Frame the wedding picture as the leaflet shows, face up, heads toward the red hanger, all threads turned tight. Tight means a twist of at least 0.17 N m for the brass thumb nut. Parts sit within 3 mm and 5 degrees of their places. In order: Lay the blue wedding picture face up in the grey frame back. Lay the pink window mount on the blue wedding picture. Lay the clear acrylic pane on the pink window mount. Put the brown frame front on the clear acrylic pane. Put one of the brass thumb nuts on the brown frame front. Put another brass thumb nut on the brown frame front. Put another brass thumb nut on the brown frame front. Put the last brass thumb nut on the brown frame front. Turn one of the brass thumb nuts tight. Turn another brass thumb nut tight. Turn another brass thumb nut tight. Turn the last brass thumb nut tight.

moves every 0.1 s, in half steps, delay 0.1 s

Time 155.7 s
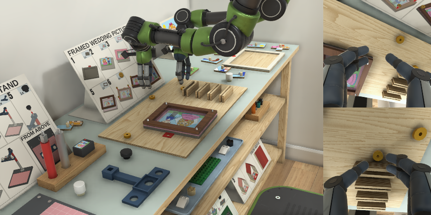C526 R511659638500600500534500594031t500476645i512524646m488524646e597587624 L478649607502600504525495597031t500525645i512477647m488477647e542584540

L509556583493514502500
L508542561494510504500
L505524535497506503500
L505510516
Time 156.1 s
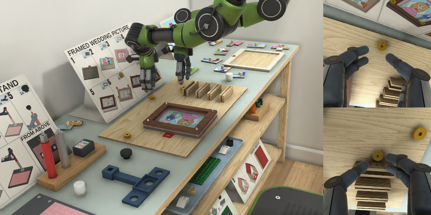C526 R511659638500600500534500594032t500476645i512524646m488524646e597587624 L479658621501600500533500594031t500525645i512477647m488477647e535577550

hold
hold
hold
hold
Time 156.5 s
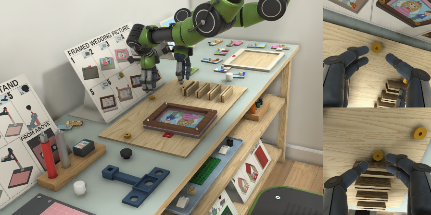C526 R512659638500600500534500594032t500476645i512524646m488524646e597587623 L479659622500600500534500594031t500525645i512477647m488477647e535577551

hold
L500498500
hold
L500496500
L500498500
hold
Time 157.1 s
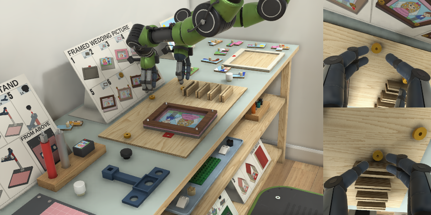C526 R512659638500600500534500594032t500476645i512524646m488524646e597587624 L479659622500600500534500594031t500525645i512477647m488477647e535577551

hold
hold
R500516500t500502500i500497500m500497500 L503514499
R500532500t500503500 L503530499t500497499i500503499m500503499
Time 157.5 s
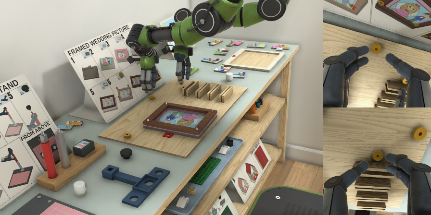C526 R511659638500600500534500594031t500476645i512524646m488524646e597587624 L479660623500600500534500594031t500525645i512477647m488477647e534576552

R500540500t500502500i500498500 L503538499t500498500i500502500m500502500
R500538500t500504499i500497499m500497499 L503536499t500496499i500504499m500504499
R500532500t500510497i500492498m500493498 L503528499501500503500t500492498i500506498m500506498
R501526498t500499501i500500501m500500501 L503524497t500499500i500501500m500501500
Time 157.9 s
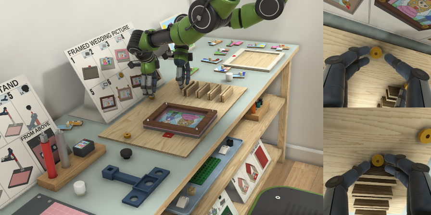C526 R511666638500600500534500594021t500481644i512519646m488520645e595586624 L479666623500600500534500594023t500520644i512480646m488480646e532574554

Ri500502501m500502501 L503514497t500502501i500498501m500498501
R503506499t500493502
L503500499
Rt500499500
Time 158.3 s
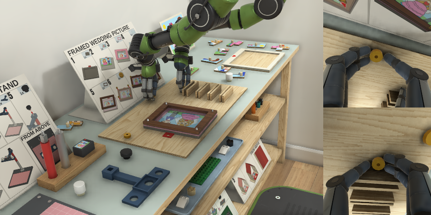C526 R511668638500600500534500594027t500477646i512521647m488522646e594586625 L479668623499600500534500594026t500522645i512479647m488479647e531573554

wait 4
R501498498
hold
hold
Rt500505500i500495500m500495500 Lt500496500i500505500m500505500
hold
Rt500505500i500495500 Lt500496500i500505500m500505500
Rt500502500i500499500m500498500 Lt500496500i500504500m500504500
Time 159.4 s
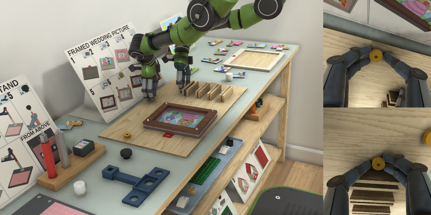C526 R511668638500600500534500594021t500480646i512518647m488519646e594586625 L479668623499600500534500594021t500519645i512482647m488482647e531573554

Rt500504498i500497499m500497499 Lt500497499i500503499m500502499
Rt500508497i500494498m500494498 Lt500493497i500505498m500505498
Rt500510496i500492497m500492497 L503494499t500490496i500508497m500507497
Rm500492497 L503490499
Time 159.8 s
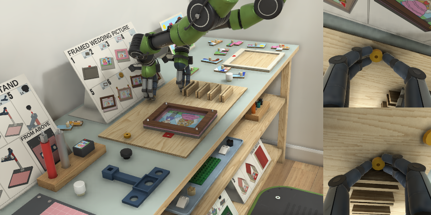C526 R511668638500600500534500594017t500483645i512516646m488518646e594586625 L479668623499600500534500594017t500517645i512483647m488484646e531573554

Rt500509497i500492497m500491497 L503474499i500509497m500508497
L498454499
L480432498498498499500
R501496498i500493498 L458418493494498498500m500507498
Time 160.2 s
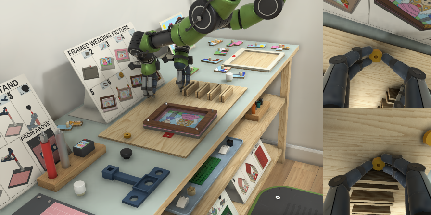C526 R511668638500600500534500594016t500483644i512516646m488517646e594586625 L479664623499600500534500594016t500517644i512484647m488484646e534576552

R501486498 L436408477496496499500
R499472497 L425406459498492499500t500493498i500507498m500506499
R490458493499500502500 L426414430503490499500t500495499i500506498m500505499
R476448482499502504500 L434424405505490497500
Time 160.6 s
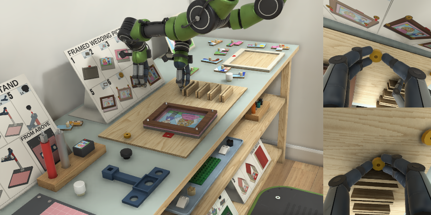C526 R511666638500600500534500594016t500483645i512516646m488517646e595586624 L468649619500600499531501595016t500517645i512484647m488484646e529574550

R457442459497504503500 L449444383509490499500t500493498i500507498
R442442433 L466460369510490501500t500491497m500506498
R440448407496502501500 L490478362510492503500t500490496i500508497m500507497
R446460388496498499500 L512490359510496503500
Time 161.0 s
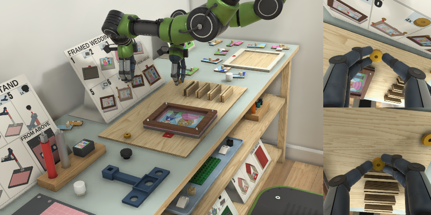C526 R503657631499600499536502593016t500483645i512516646m488517646e591585622 L460640600500600504525496597016t500517645i512484647m488484647e532581538

R456472375 L535502364507500504500t500491497i500509497
R464482371498496499500 L556510371507504504500
R474496372 L576518382504508506500
R479508382500498500500 L589524392500512506500
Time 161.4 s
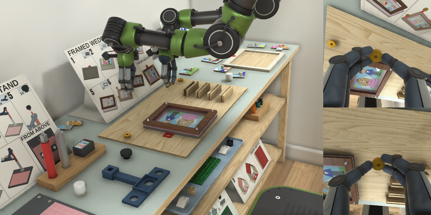C526 R495653610500600498534502594016t500483645i512515646m488517646e586583616 L465640578498600509526492596015t500517645i512484647m488484646e546589525

R486518405503500499500 L602530405498516506500
R495524431504500499500 L609532415494520504500
R500518460504500501500 L615536424492524504500
R502510482 L619536429491526501500
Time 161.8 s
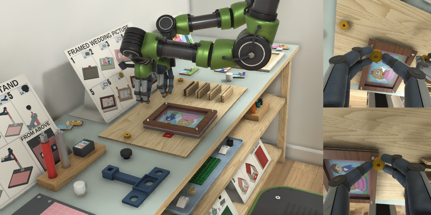C526 R493656595501600500534500594016t500483645i512515646m488517646e583582611 L481645562495599509535494594015t500517645i512484647m488485646e564594518

L623536432491528501500
L623536437490530499500
R502498501 L620534440490532497500
L612532446489532494500
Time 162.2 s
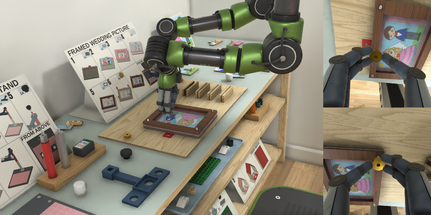C526 R493657594500600500534500594016t500483645i512515646m488517646e583582610 L498651551495600505548498588015t500517645i512484647m488485646e577595514

L593526454492528493500
L572520466494522494500
L545512479496514494500
hold
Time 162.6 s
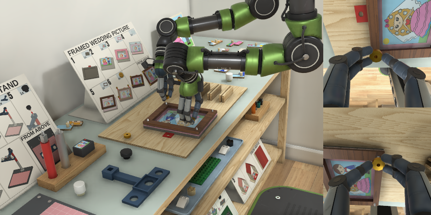C526 R493656594500600500534500594016t500483645i512515646m488517646e583582610 L516656543499600501562500578015t500517645i512484647m488485646e591593512

hold
hold
hold
hold
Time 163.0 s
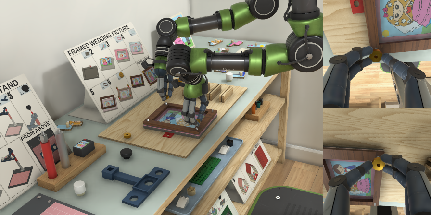C526 R493656594500600500534500594016t500483645i512515646m488517646e583582610 L517656542500600500564500577015t500517645i512484647m488485646e591593512

hold
hold
R504498501 L502500501
hold
hold
R502498501
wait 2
R500506500 L502506501
R500514500 L502514501
R500518500 L502518501
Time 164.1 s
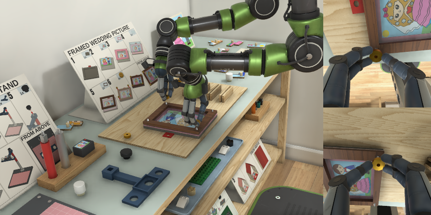C526 R493657594500600500534500594016t500483645i512515646m488517646e583582610 L517657542500600500564500577015t500517645i512484647m488485646e591593512

R500518500 L502516501
R502514501 L502512501
R502512501 L502510501
hold
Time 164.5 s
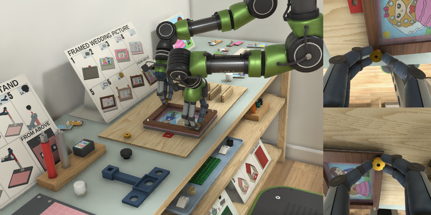C526 R493660594500600500534500594016t500483645i512515646m488517646e582581610 L517660542500600500564500577015t500517645i512484647m488485646e590594512

hold
Lt500492497m500506498
Lt500495498i500507497m500504499
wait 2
Rt500504499i500496499m500495499 Lt500497499i500503499m500502499
Rt500499500i500499500m500499500 Lt500499500i500500501m500501500
Rt500499500i500502500m500501500 Lt500501500i500499500m500499500
R502496501t500497500i500503500m500503500 L502496501t500503500i500498500m500497500
R502484501t500497500i500504500m500504500 L502486501t500504500i500496500m500496500
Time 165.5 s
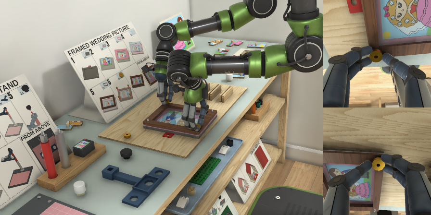C526 R493661594500600500534500594019t500481645i512517646m488518646e582581610 L517661542500600500564500577019t500518645i512482647m488483647e590594512

R502470501t500495500i500506500m500505500 L502470501t500505500i500494500m500494500
R502452501m500504500 L504454501
R504442501m500502500 L502442501i500497500
R504438499i500502500 L502440501
